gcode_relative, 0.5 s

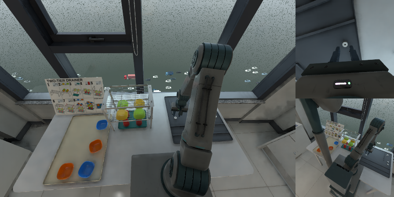R 464 -107 61, 0 -1 -100, 19 98 -1, 31. Base. Camera 2 146 790, 66 -4 -75, -6 -100 0

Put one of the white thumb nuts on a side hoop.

G91 G1 X0.0 Y0.5 Z-9.9 A0.5 B0.0 C0.0 S30.7
